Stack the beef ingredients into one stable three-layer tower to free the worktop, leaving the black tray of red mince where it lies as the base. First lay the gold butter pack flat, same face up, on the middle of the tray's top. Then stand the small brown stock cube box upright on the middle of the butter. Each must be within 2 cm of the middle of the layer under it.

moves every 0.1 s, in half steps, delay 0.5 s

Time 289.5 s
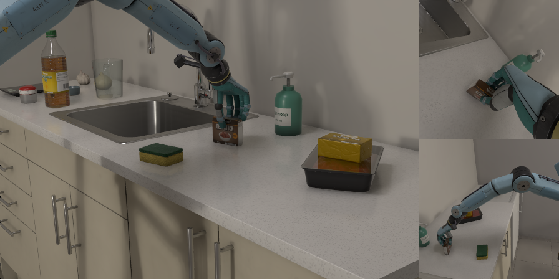C515 R511591630500600500556500583020t516527625i521562626m504561626r487559622l472558610e438495545

hold
R501484496
R505466490t498508498
R518442473
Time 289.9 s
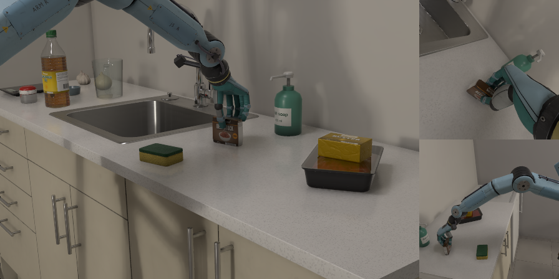C515 R511591630500600500556500583020t516527625i521562626m504561626r487559622l472558610e437496545

R533428455
R552424431
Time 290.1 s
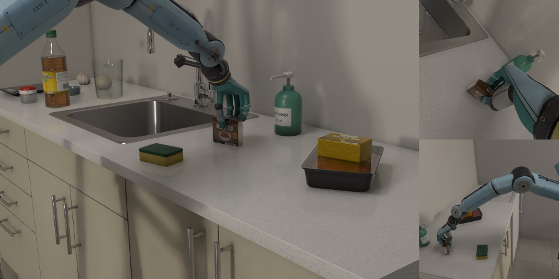C515 R511591630500600500556500583020t516527625i521562626m504561626r487559622l472558610e437496545

R564428416
R574438402498498501500
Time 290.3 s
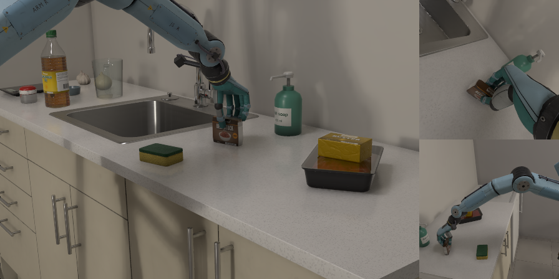C515 R511590630500600500556500583020t516527625i521562626m504561626r487559622l472558610e437496545

R577446399
R580456396e545472440
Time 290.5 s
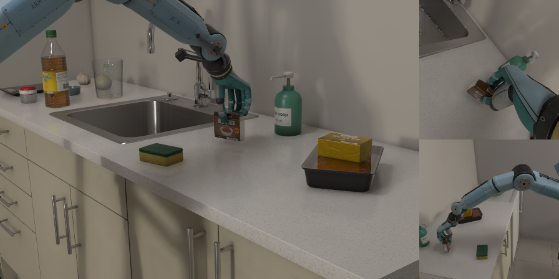C515 R512585628500600500556500583020t516527625i521562626m504561626r487559622l472558610e437493544

R582460395e543478442
R582462395
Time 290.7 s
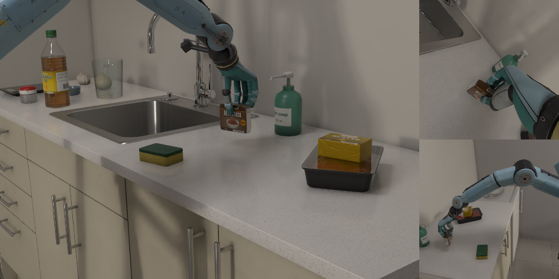C515 R517579622500600500556500583020t516527625i521562626m504561626r487559622l472558610e439489540

R584462394
R582462395500498500500
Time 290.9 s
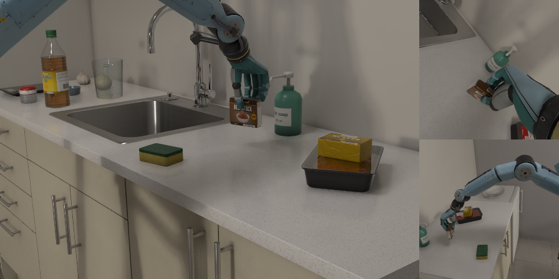C515 R524574614500600500555500583020t516527625i521562626m504561626r487559622l472558610e443484535

R582464395t498509498m500498500r501498499
R581466393
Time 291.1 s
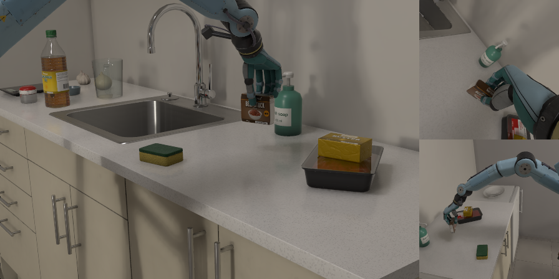C515 R531570605500600500555500584020t516527625i521562626m504561626r487559622l472558610e447482529

R581468393
R581472393
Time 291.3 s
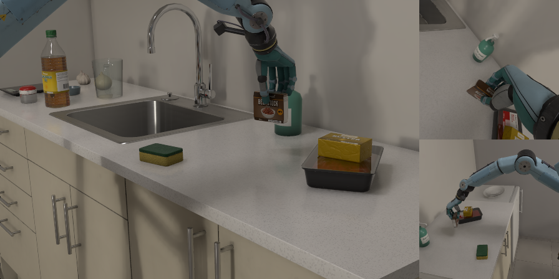C515 R538567596500600499555501584020t516527625i521562626m504561626r487559622l472558610e451480525

R582482395498498501500
R578498401e549532458
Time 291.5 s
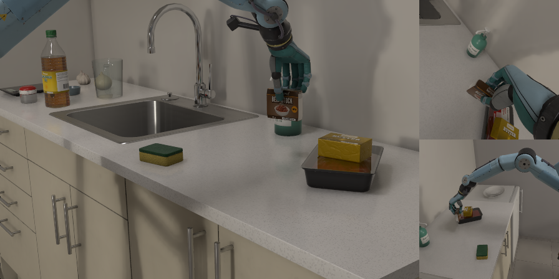C515 R545564588500600499555500584020t516527625i521562626m504561626r487559622l472558610e455479519

R567514413
R547528439
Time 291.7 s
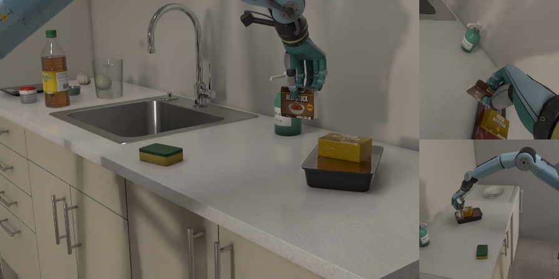C515 R552562579500600499554501584020t515527625i521562626m504561626r488559621l472558610e459479514

R527532463
R507524485
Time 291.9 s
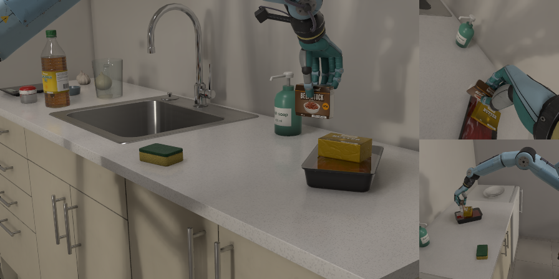C515 R560560570500600499554501584020t515527625i521562626m504561626r488559621l472558610e463480509

R500510494
hold
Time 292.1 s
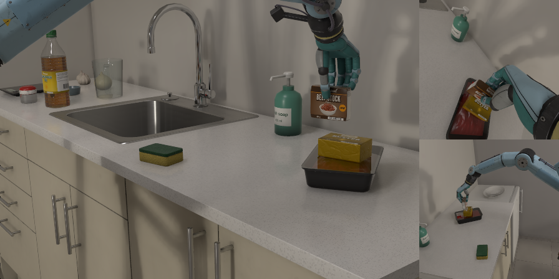C515 R566560561500600499553501584020t515527625i521562626m504561626r488559621l472558610e468482505

hold
hold
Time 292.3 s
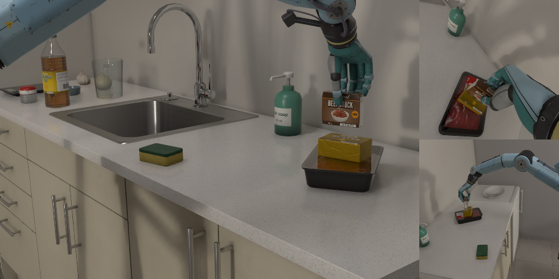C515 R571562556499600499553501584020t515527625i521562626m504561626r488559621l472558610e471485502

hold
hold
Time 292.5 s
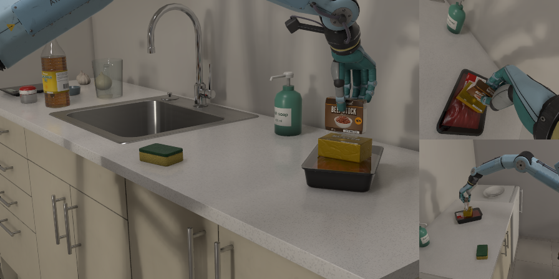C515 R572565555499600499553501585020t515527625i521562626m504561626r488559621l472558610e473487501

R497496503
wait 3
R497498499
R497500499
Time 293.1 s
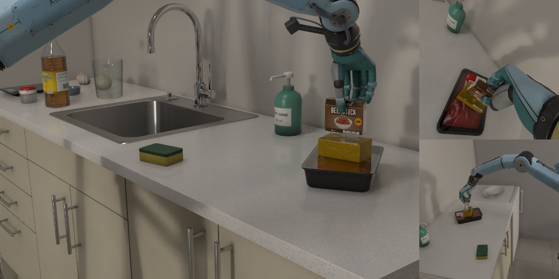C515 R571565555500600499554501584020t515527625i521562626m504561626r488559621l472558610e473487501

R499504498
R499506498
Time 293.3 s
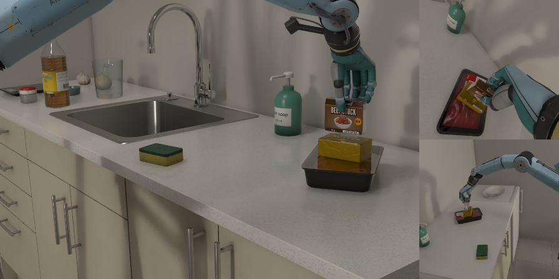C515 R571565555500600499553501584020t515527625i521562626m504561626r488559621l472558610e473487501

R499508498
R499508498502500499500
R499508498
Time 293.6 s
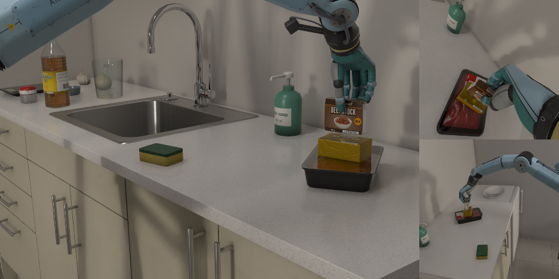C515 R571565555500600499553501584020t515527625i521562626m504561626r488559621l472558610e473487501

R497508497
R497506499
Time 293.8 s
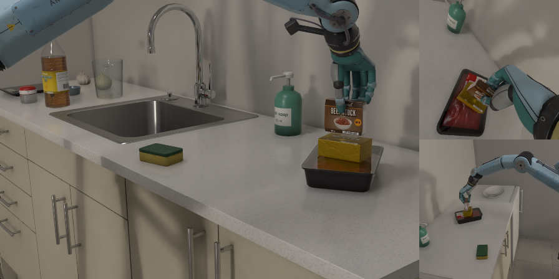C515 R571566555500600499553501584020t515527625i521562626m504561626r488559621l472558610e473487501

R497504499
hold
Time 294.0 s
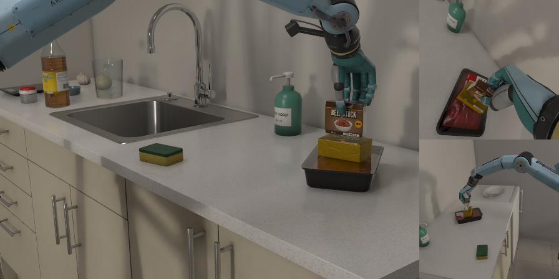C515 R572567555500600499553501584020t515527625i521562626m504561626r488559621l472558610e473488501

hold
R497498499t498506499r500499500
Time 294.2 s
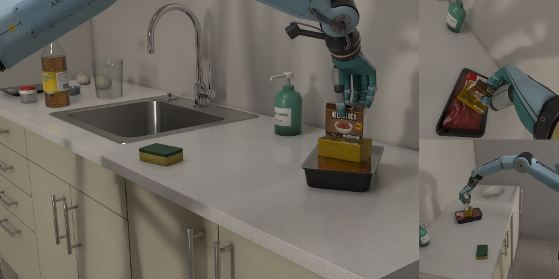C515 R572568555500600499554501584020t515527625i521562626m504561626r488559621l472558610e474488501

R497496499t499502500i500499500m500499500r500499500
Rt500499500i500501500m500501500r500501500
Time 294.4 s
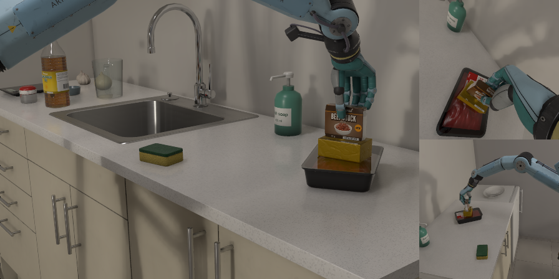C515 R572569555500600499553501585020t515527625i521562626m504561626r488559621l472558610e474488501

R497494499l500501500
R497486499t500499500i500501500m500501500r500501500l500502500
R497472499i500501500m500502500r500502500l500502500
R497452499t500497500i500503500m500503500r500503500l500504500
R497438499t500495500i500507500m500508500r500509500l500508500
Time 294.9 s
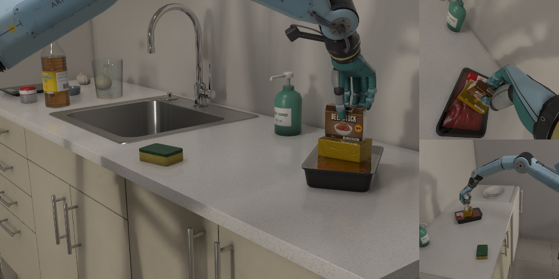C515 R572569555500600499553501584021t515526625i521562626m504561626r488559622l472558610e474488501

R497422499t500493499i500510499m500511499r500511500l499514500
R496412499t500492499i500511500m500512499r500514500l499516500
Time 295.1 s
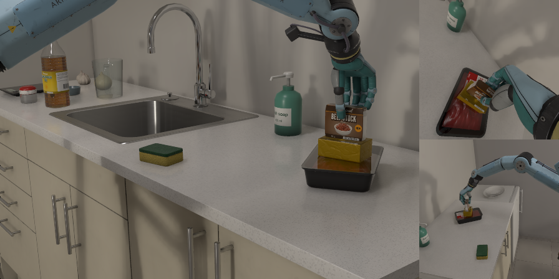C515 R572568555500600499553501584023t515525625i521563626m504562626r488560622l472558610e474488501

R490414497t500490500i500511500m500512499r500512500l500513500
R480426492t500489500i500511500m500511500r500512500l502511500
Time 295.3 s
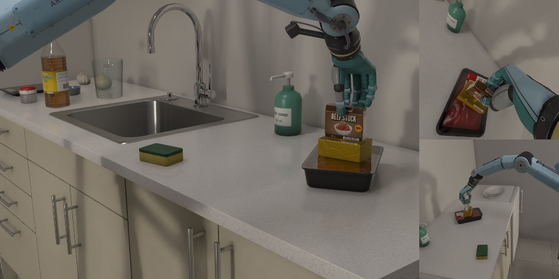C515 R572566555500600499554501584024t515524625i521564626m504563626r488561622l472560610e473488501

R461434484t500489500i500511500m500511500r500512500l502510500e458444496
R440440474t500489500i500511500m500511500r500512500l500513498
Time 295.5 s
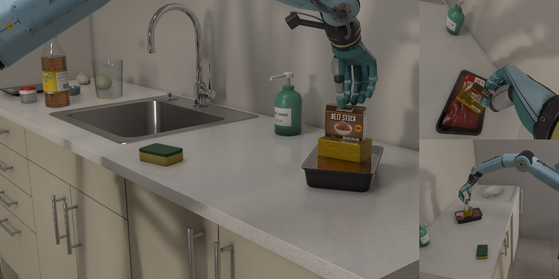C515 R572561555500600499554501584032t515521625i521568626m504567626r488566622l472565610e473486500

R424448469t500490500i500510500m500510500r500511500l499511497
R420456464t500494500
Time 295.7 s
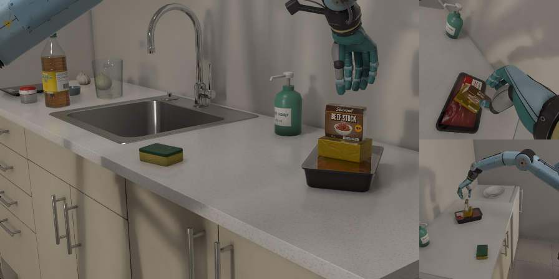C515 R572553555500600499553501584044t515516624i521575625m504575625r488575622l471576610e471484500

R431468471t500498500
R448478478
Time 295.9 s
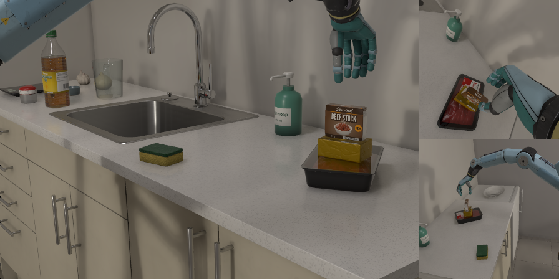C515 R570547554500600499554501584058t515509625i521582625m504582625r488582622l473583610e470481499

R470488487t500501500
hold
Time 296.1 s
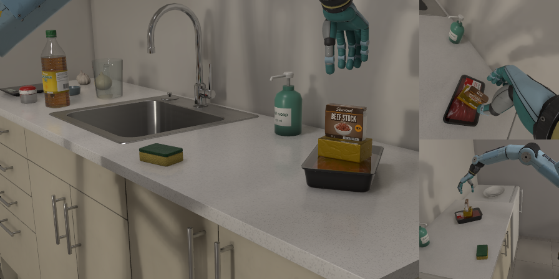C515 R565543552500600499553501585072t515503625i521589626m503589625r488590622l473591609e465475499

hold
hold
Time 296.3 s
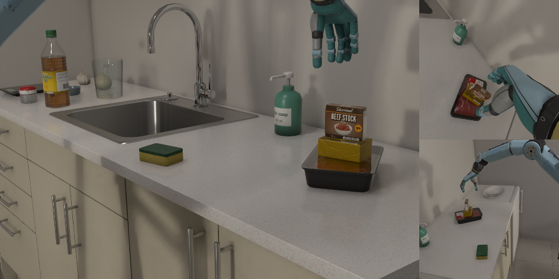C515 R558539549500600500554500584080t515498624i521593625m503593625r488594622l472595607e459468497

R498498501
hold
